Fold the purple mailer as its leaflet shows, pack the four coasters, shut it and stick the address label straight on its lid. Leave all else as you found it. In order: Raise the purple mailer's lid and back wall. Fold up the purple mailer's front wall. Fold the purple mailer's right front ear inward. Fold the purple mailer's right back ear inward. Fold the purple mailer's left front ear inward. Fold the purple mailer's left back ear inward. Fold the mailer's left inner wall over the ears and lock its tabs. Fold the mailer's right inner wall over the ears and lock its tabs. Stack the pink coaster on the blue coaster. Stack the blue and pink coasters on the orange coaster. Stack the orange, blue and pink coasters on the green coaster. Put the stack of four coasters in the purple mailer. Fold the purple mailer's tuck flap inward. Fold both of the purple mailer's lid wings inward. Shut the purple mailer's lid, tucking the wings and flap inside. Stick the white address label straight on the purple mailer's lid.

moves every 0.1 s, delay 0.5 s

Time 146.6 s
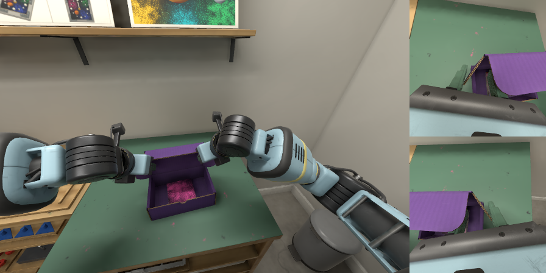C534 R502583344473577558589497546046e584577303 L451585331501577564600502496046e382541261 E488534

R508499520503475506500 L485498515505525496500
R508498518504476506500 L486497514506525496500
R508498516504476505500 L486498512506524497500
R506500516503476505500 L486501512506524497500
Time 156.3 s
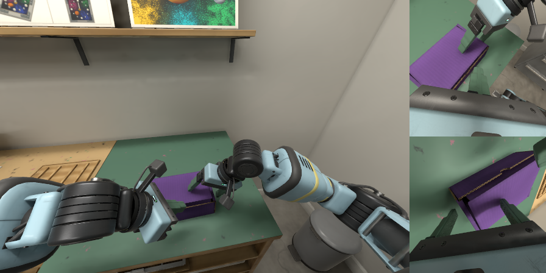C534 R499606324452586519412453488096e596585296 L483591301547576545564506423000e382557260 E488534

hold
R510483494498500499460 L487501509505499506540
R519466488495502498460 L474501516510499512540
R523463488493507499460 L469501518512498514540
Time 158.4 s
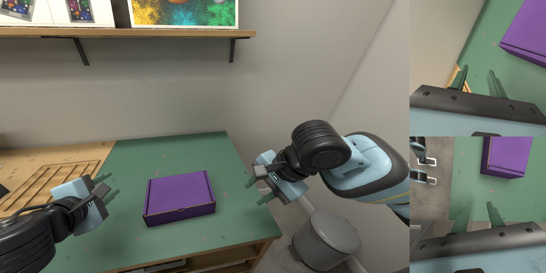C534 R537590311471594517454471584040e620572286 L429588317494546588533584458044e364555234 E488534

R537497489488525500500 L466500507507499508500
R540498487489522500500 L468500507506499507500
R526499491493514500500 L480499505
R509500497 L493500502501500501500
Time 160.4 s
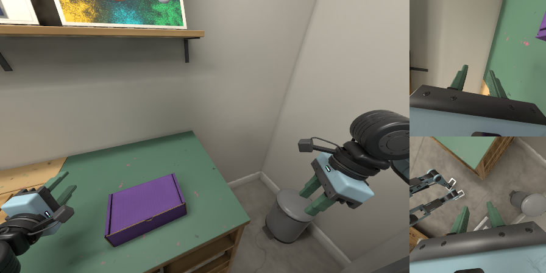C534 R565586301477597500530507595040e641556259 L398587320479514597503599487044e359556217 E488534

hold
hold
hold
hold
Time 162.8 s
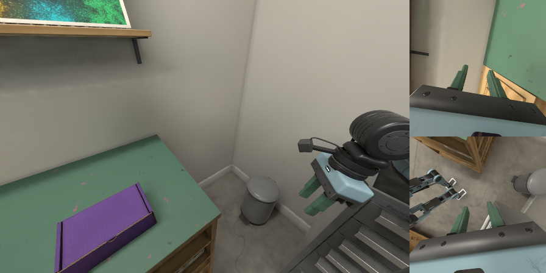C534 R565586301477597500530507595040e640556262 L353587260464516592506599485044e383542143 E488534

L491500488e511510494
L490501487499498500500e510505495
L486501483499497500500e501480498
L485500480e494462503
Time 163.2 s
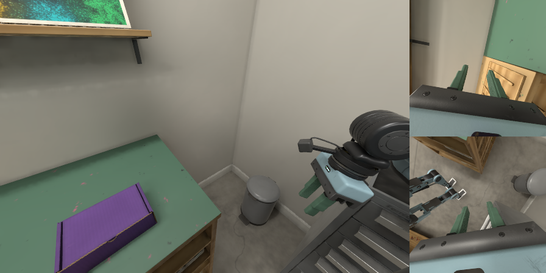C534 R565586301477597500530507595040e640556262 L346587250462517591508598484044e393550133 E488534

L485500480500499500500e494461504
L484500479500498500500
L479500472500498500500
L472501463500497500500
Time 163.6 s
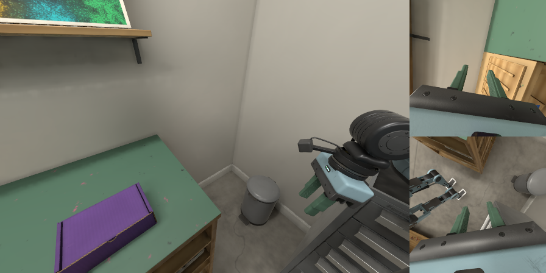C534 R565586301477597500530507595040e640556262 L342587245460518590508598484044e398555130 E488534

L468501458499496500500
L467500457499496500500
L467500457500496500500
L467501456500496500500e493493507
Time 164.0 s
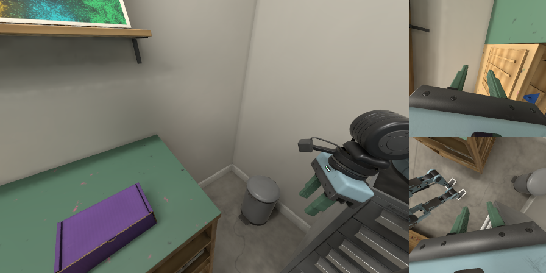C534 R565586301477597500530507595040e640556262 L335587236458518589508598483044e396540132 E488534

L467501457500497500500e492498507
L467501456500498500500e490501508
L467500457500498500500e487505509
L467500457499498500500e486509508
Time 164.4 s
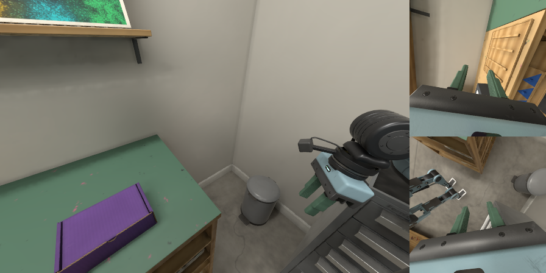C534 R565586301477597500530507595040e640556262 L324588221454519587509598483044e394526136 E488534

L467501457499498500500e485514509
L468501457500497500500e484519509
L479500471
L491500489
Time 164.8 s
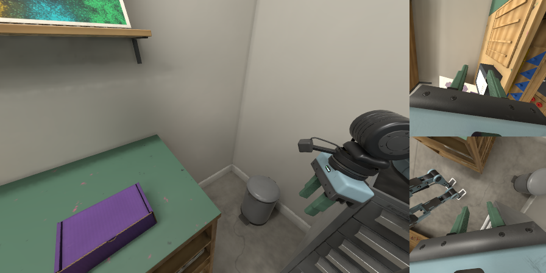C534 R565586301477597500530508595040e640556262 L308588200451520585510598483044e390525140 E488534

hold
hold
L492510513
L485521525
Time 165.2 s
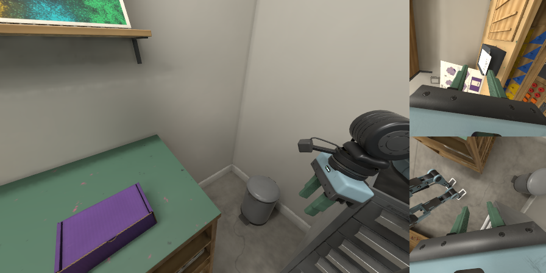C534 R565586301477597500530508595040e640556262 L294588181449521583511598482044e383530144 E488534

L481527532
L482524529500500500500
L489514518
Le498505502
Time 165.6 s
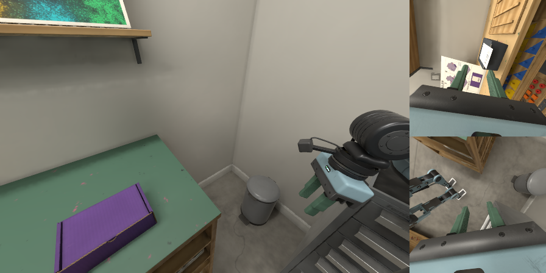C534 R565586301477597500530507595040e640556262 L292588178448521583511598483044e382532145 E488534

L500500499
hold
L499502502
L495508509
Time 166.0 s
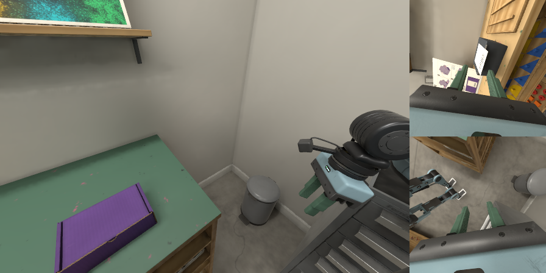C534 R565586301477597500530507595040e640556262 L285598190448520583511598483044e375540152 E488534

L490514516
L487512520
L488506519
L493502511
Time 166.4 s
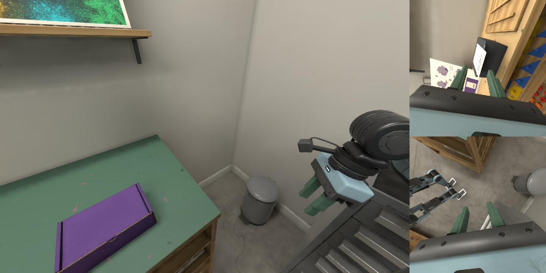C534 R565586301477597500530507595040e640556263 L284599192448520583511598483044e374542152 E488534

hold
hold
L500500500
L500500501500500500460
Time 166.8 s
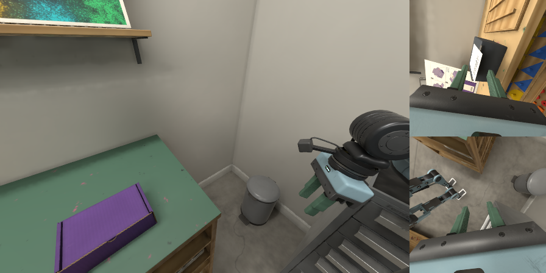C534 R565586301477597500530507595040e640556262 L280603197448520583511598483044e371546157 E488534

L500500501500500500460
L500500500500500500460
hold
hold
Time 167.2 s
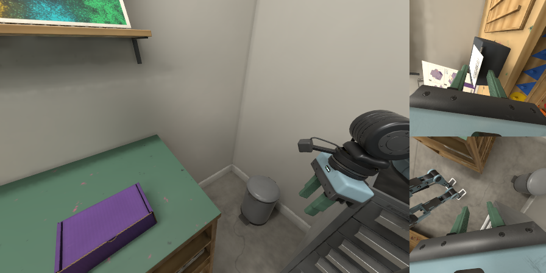C534 R565586301477597500530507595040e640556263 L278604200448520583511598483044e369547159 E488534

hold
hold
L501504499501500500500
L502501497503500501500
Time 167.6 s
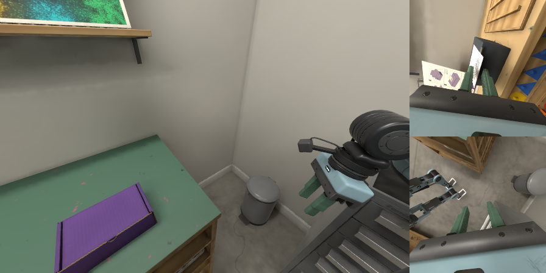C534 R565586301477597500530507595040e640556262 L278604200448520583511598483012e369547159 E488534

L503497495504500502500e506505492
L505491492505500502500
L509485486504500501500
L510481485502500501500
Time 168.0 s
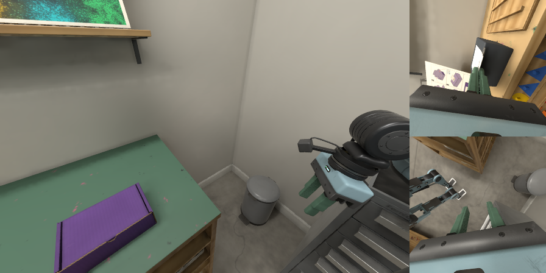C534 R565586301477597500530507595040e640556262 L278602200448518583509598484000e369547159 E488534

L511478483
L513476483500502500500
L518482491500507500500
L523490501501512500500
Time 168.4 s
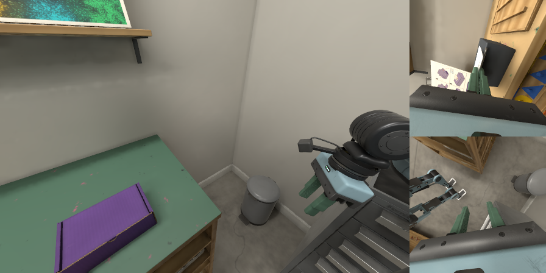C534 R565586301477597500530507595040e640556262 L279601199447511584506599491000e371550156 E488534

L524494507501514500500
L525494507500515501500e501498499
L526493507500515501500
L524493506500514500500
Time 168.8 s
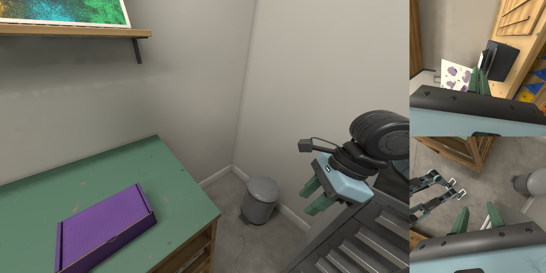C534 R565586301477597500530507595040e640556262 L283593193447509584505600492000e376542150 E488534

L514496505500509500500
hold
hold
L500500499
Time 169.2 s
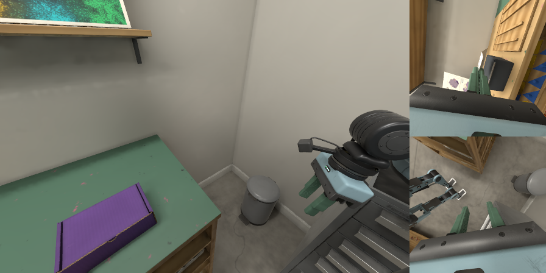C534 R565586301477597500530507595040e640556262 L293588193462509592504600492000e377539149 E488534

hold
hold
L500500502
L500500504500501500500 B500500502
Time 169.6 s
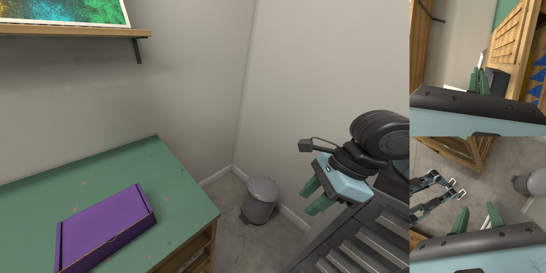C534 R565586301477597500530507595040e640556262 L301586195477509597502600492000e376537150 E488534

L500500506 B499500504
L501500509500501500500 B498501505
L501500512500501500500 B498501506
L500500514500502500500 B498502508
